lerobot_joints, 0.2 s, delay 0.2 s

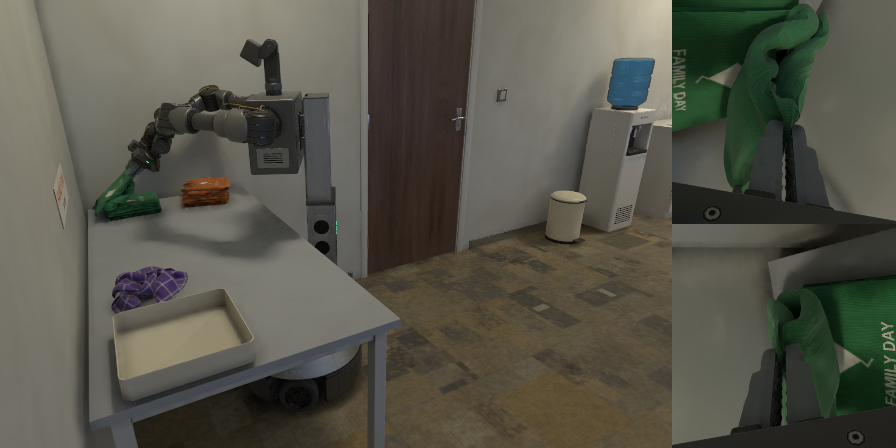R joints 99 30 -118 75 -33 -8 18, 776 -244 977, 65 20 -74, -63 -41 -66, 6. L joints 95 -20 -114 53 -55 -28 -78, 712 -126 975, 76 -7 -64, 58 51 64, 5. Torso joints 734. Base. Camera -195 1786 1454, 1 -93 -36, -100 0 -2
{"right_j1.pos": 99.5, "right_j2.pos": 30.2, "right_j3.pos": -117.7, "right_j4.pos": 74.7, "right_j5.pos": -32.8, "right_j6.pos": -7.7, "right_j7.pos": 18.0, "right_grip.pos": 5, "left_j1.pos": 95.1, "left_j2.pos": -20.2, "left_j3.pos": -114.1, "left_j4.pos": 52.8, "left_j5.pos": -54.6, "left_j6.pos": -28.1, "left_j7.pos": -77.6, "left_grip.pos": 5, "t1.pos": 733.8, "forward.pos": 0.0, "left.pos": 0.0, "turn_left.pos": 0.0}

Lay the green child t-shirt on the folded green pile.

{"right_j1.pos": 99.3, "right_j2.pos": 30.9, "right_j3.pos": -117.9, "right_j4.pos": 76.1, "right_j5.pos": -32.7, "right_j6.pos": -8.8, "right_j7.pos": 17.9, "right_grip.pos": 4, "left_j1.pos": 94.8, "left_j2.pos": -20.5, "left_j3.pos": -114.1, "left_j4.pos": 53.5, "left_j5.pos": -55.1, "left_j6.pos": -28.9, "left_j7.pos": -76.7, "left_grip.pos": 4, "t1.pos": 733.8, "forward.pos": 0.1, "left.pos": 0.0, "turn_left.pos": 0.0}
